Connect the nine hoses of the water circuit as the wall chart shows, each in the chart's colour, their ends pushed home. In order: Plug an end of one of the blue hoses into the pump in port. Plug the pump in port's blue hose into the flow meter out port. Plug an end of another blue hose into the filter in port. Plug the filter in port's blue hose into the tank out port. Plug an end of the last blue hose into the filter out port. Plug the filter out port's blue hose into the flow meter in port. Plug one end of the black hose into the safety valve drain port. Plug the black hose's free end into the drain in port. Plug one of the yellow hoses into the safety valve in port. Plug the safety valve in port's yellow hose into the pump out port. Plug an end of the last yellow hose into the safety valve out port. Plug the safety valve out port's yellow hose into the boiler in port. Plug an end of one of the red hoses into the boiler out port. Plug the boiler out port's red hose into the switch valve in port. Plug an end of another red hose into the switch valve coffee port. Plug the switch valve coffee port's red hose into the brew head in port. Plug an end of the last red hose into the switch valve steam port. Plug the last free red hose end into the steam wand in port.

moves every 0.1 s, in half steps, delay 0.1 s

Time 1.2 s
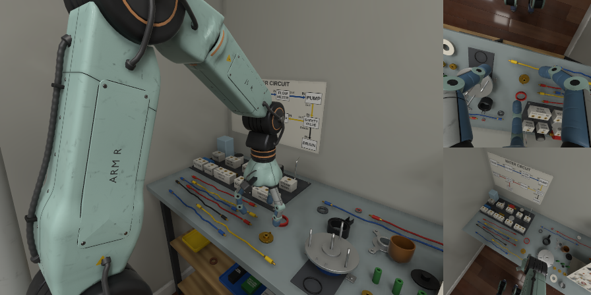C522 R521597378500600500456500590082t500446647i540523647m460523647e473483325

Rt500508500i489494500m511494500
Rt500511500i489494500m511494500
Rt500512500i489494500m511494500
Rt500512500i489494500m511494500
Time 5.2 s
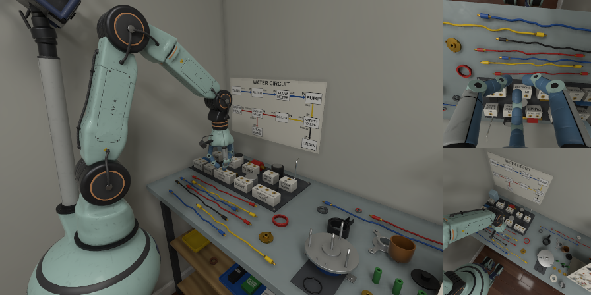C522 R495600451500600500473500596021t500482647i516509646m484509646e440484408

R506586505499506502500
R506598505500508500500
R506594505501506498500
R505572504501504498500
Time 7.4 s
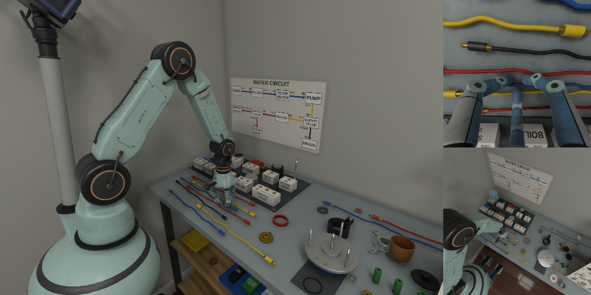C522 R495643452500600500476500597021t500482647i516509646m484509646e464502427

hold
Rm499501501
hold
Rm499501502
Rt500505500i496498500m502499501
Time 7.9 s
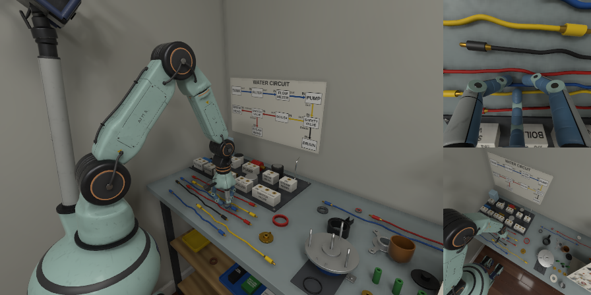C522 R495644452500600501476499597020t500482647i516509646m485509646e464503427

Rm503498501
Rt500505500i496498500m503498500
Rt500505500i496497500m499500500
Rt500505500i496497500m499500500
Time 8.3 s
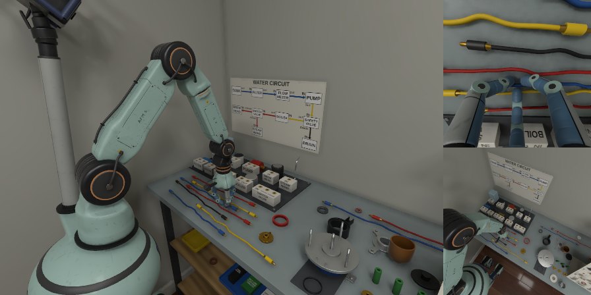C522 R496643452501600501476499597014t500486647i513507647m486508647e464503427

Rt500505500i496497500
Rt500505500i495498500
Rt500505500i495498500
Rt500506500i495497500
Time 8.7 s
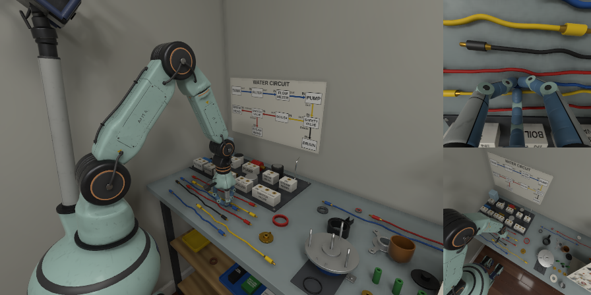C522 R495643452500600501476499597007t500492647i508505647m485509646e464503427

Rt500506499i495497499m499500500
Rt500506499i494496499
Ri494495499
Rt500510494i488492492m510494495
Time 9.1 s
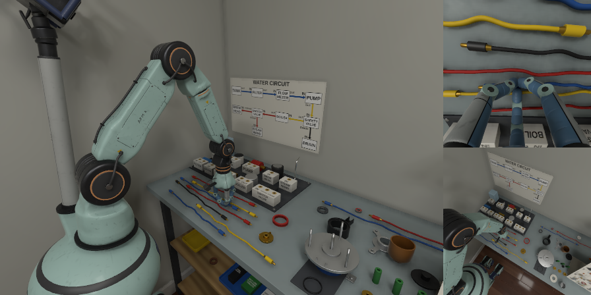C522 R495643452500600501476499597005t500495648i506505648m485509646e464502427

Rt500519488i479486483m520489488
R500506500t500525483i472482475m527485482
R503488500m525486483
R502466501
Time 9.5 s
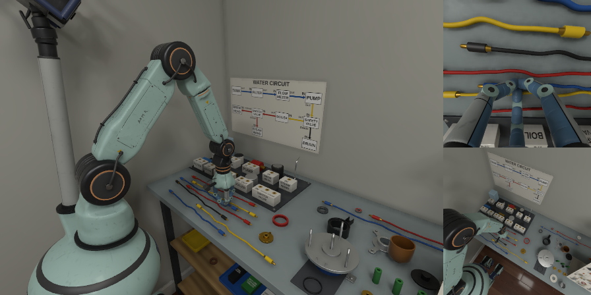C522 R495643452500600500476500597000t500496647i504506647m488507645e464503427

R500446500
R498438499
R498446499
R500460500
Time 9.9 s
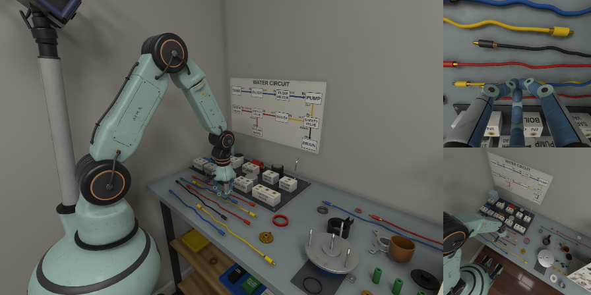C522 R495633452500600500476500597000t500497647i504506647m489507645e458497423

R502480501
hold
hold
hold
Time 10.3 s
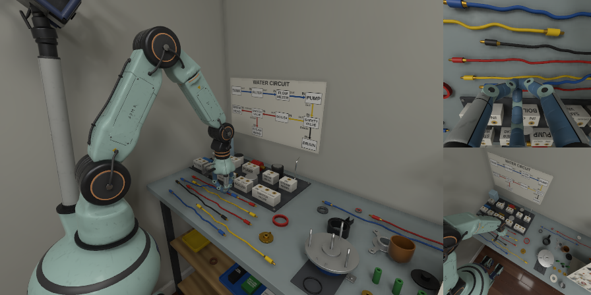C522 R495628452500600500476500597000t500497647i504506647m489507645e455494420

hold
R516496499
R534490501
R560482503498502499500
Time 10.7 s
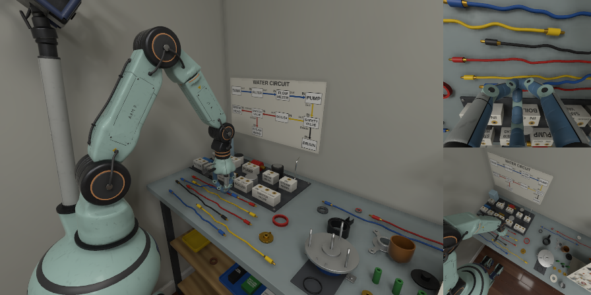C522 R496628452500600500476500597000t500497647i504506647m489507645e456494420

R582476502
R596472503
R603470503500498500500
R603470503500496500500
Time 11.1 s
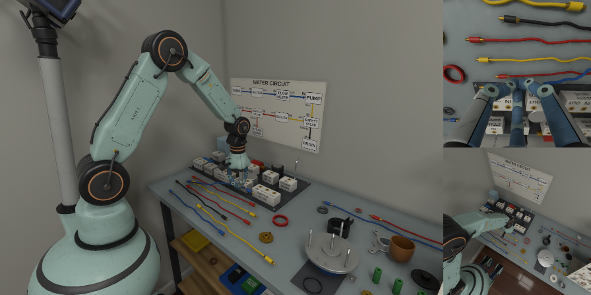C522 R513623452500600500476500597000t500497647i504506647m489507645e461497420

R597476501
R588492494498498499500
R581510486498498499500
R569530479501498498500
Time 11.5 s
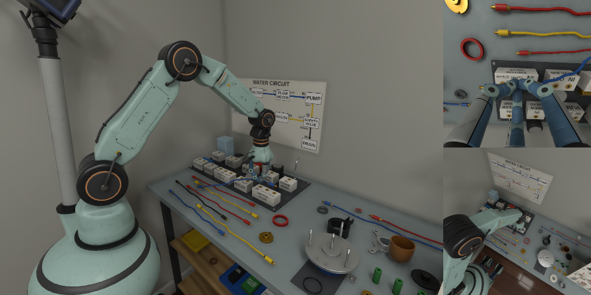C522 R534618452499600499474500597000t500497647i504506647m489507645e471504420

R553542477
R537546478
R526542482
R516530489
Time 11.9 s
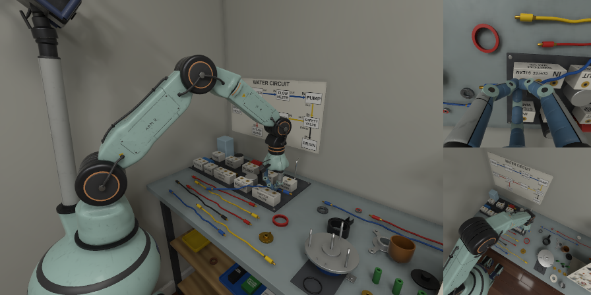C522 R546626447499600500473500596000t500497647i504506647m489507645e480513420

R508518496t500523485i474481477m522487484
Rt500514490i482486484m516490489
Rt500497497i499496495m504497498
Rt500485499i511503499m495502501
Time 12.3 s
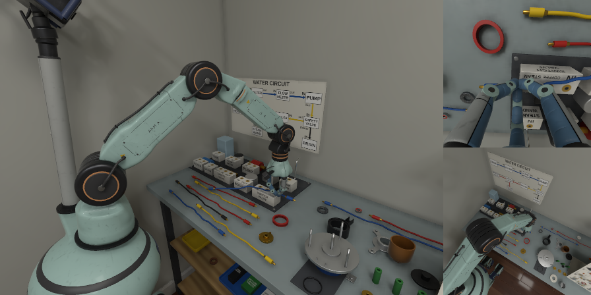C522 R548631446500600500473500596000t500497647i504506647m489507645e483516420

Rt500484500i513506500m494504502
Rt500485500i514507501m494506502
Rt500494500i507504501m497503501
Rt500499500
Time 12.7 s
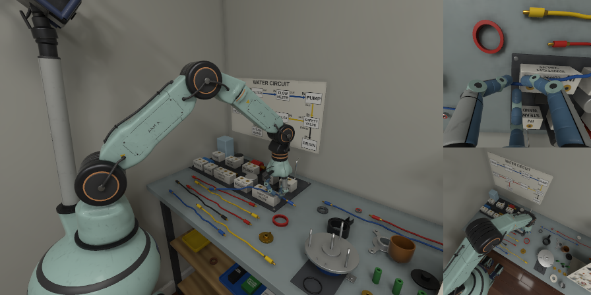C522 R548630446500600500473500596021t500481646i515509646m484509646e483516420

R500498500i499500500
R500480500
R504458501
R528444506
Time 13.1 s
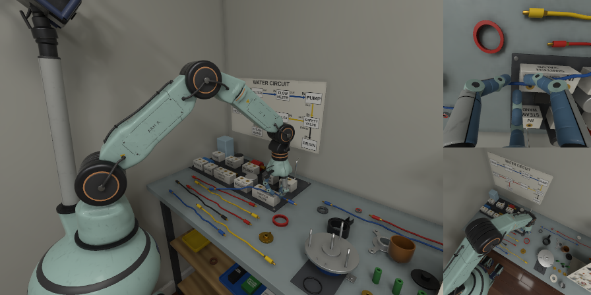C522 R548629446500600500473500596025t500480646i518510646m483510647e482515419

R548446509
R538468506
R516490502
hold
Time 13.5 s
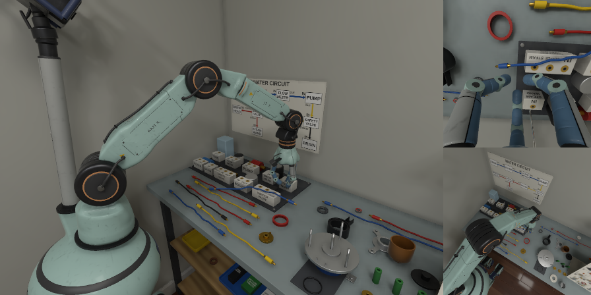C522 R555619447500600500473500596025t500480646i517510646m483510647e483516419

hold
R500504497489498494500
R501508496475496486500
R499514494462492474500
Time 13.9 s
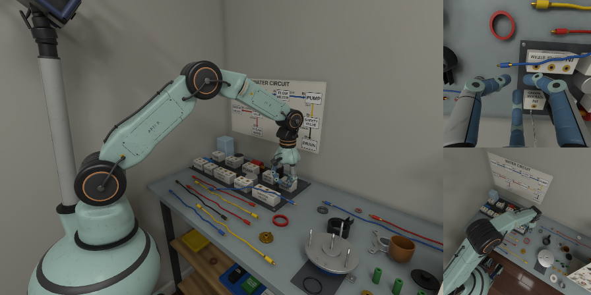C522 R556619447501600497473503596025t500480646i517510646m483510647e483516419

R499520492452488464500
R498522489451480455500
R500524487458474453500
R500524487468468456500
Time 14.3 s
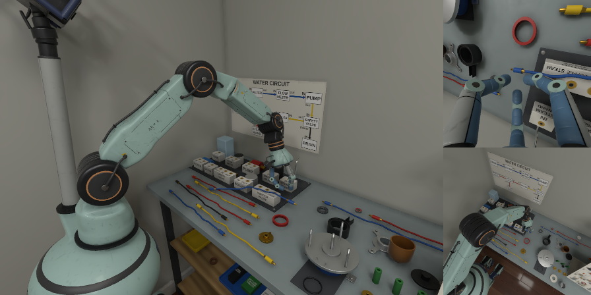C522 R556623444527591467470540586025t500480646i517510646m483510647e478515428

R499526484476464459500
R499526484487464468500
R498528486495464476500
R498530493501470486500
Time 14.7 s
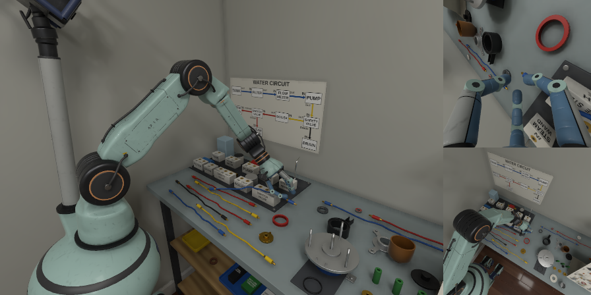C522 R557627440560571463466564569025t500480646i517510646m483510647e475515431

R496532502504480491500
R497526508504490495500
R498518509
hold
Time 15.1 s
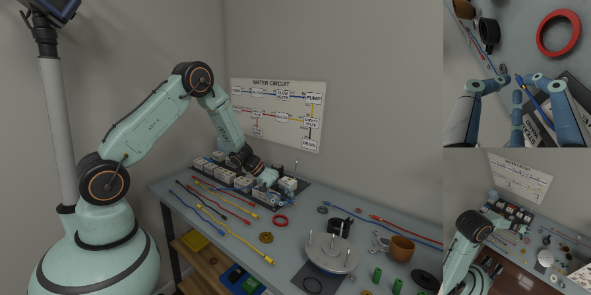C522 R557634440570567474461566564025t500480646i517510646m483510647e476516431

hold
R500500500
hold
hold
R504506501492500504500
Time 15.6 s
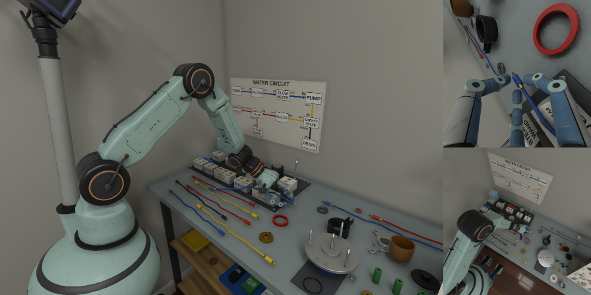C522 R557635441570567475461566564025t500480646i517510646m483510647e476517432

R507512500485500506500
R509514502484502508500
R509512502484502508500
hold
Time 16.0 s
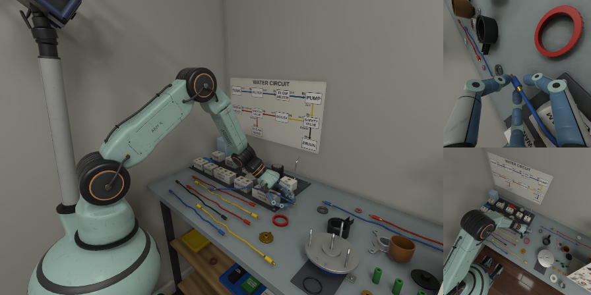C522 R558637441567567467458570558025t500480646i517510646m483510647e478520434

hold
hold
Rt500504500i497498500m504497500
hold
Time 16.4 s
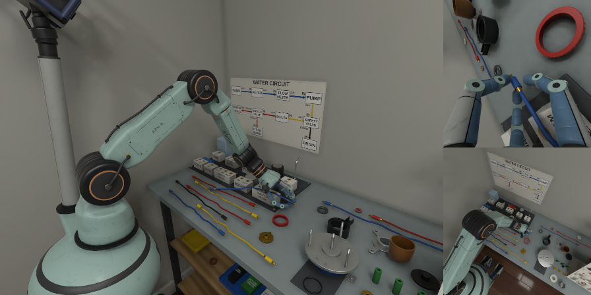C522 R558638441566567466457571556025t500480646i517510646m483510647e478522435

Rt500504500i496498500m504497500
Rt500504500i496498500m505497500
Rt500504500i496498500
Rt500504500i496497500m505498500
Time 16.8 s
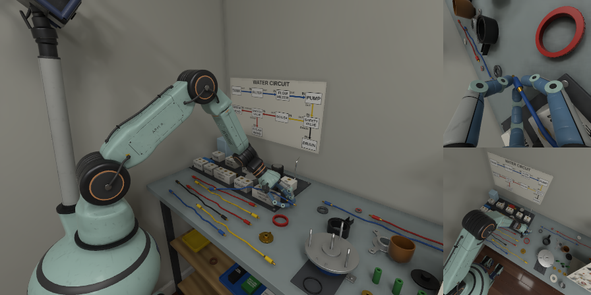C522 R558638441566567466457571556014t500485646i513508646m488507647e478522435

Rt500501500i500499500m505497500
Rt500507496i491494494m510494494
Rt500515491i481489487m519489486
Rt500521487i473486480m525486479
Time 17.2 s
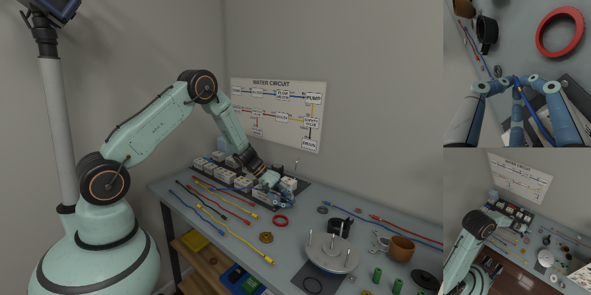C522 R558638441566567466457571556009t500487646i512506646m491505647e478522435

Ri475487482m524486481
Rt500519489m523487482
hold
hold
R500490500
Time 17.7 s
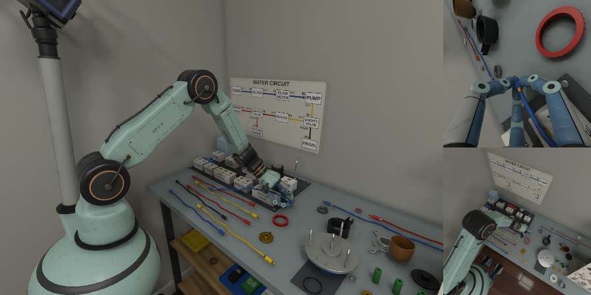C522 R558638441566567466457571556007t500488645i511506645m492505646e478522435

R500476497504502498500
R498462496516504492500
R494456498528504486500
R488458499539506485500
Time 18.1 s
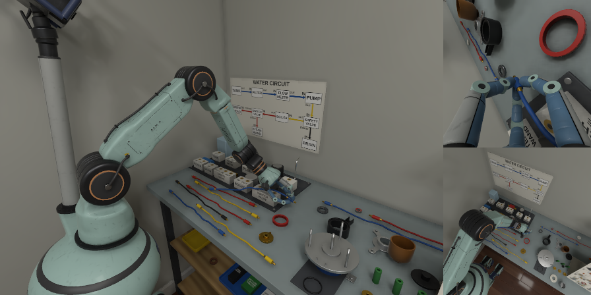C522 R558633440567567468460569560007t500488645i511506645m492505646e476518433

R484464501548510483500
R482466501554512485500
R482468504554512491500
R484470505551514496500
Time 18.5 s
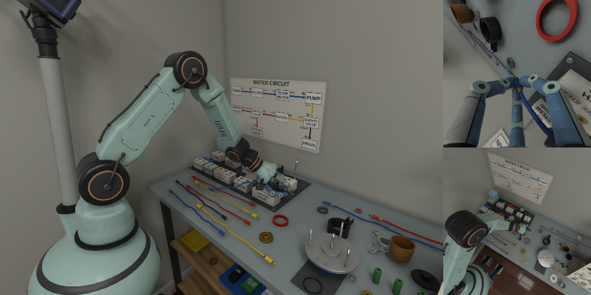C522 R556625441574566486472549582007t500488645i511506645m492505646e471508426

R485472506543516500500
R490476513523516500500
R492482517504518501500
R494486521491520506500
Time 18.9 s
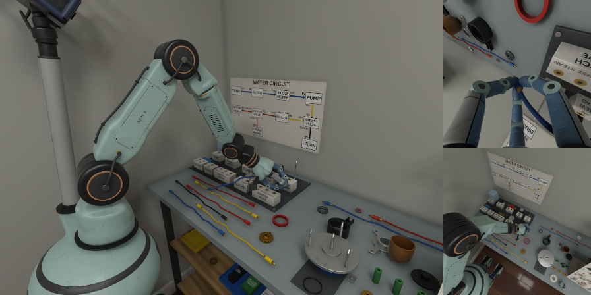C522 R552619443575566497483524596007t500488645i511506645m492505646e467502422

R496486522486520512500
R495488524488522519500
R496488522495522524500
R494488521501520528500
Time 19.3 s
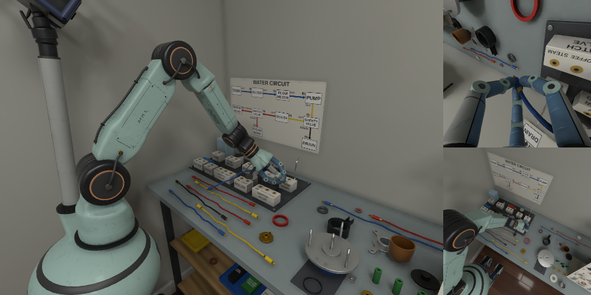C522 R551616447568571481495530595007t500488645i511506645m492505646e465503426

R495488519507520533500
R497488518517518538500
R497488518524514541500t501518490i474488482m522486483
R497488518531508541500
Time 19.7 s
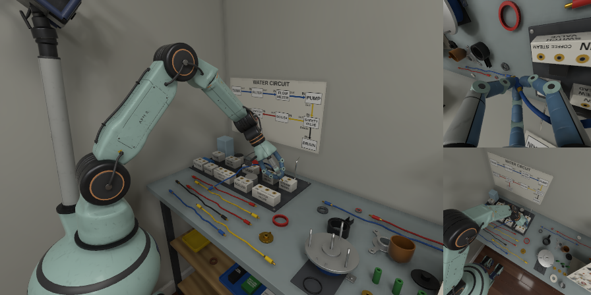C522 R550613452546586477503524597007t500488645i511506645m492505646e466504426

R495488516539504542500
R495488516545500539500
R495488519549498535500
R495490534547490528500
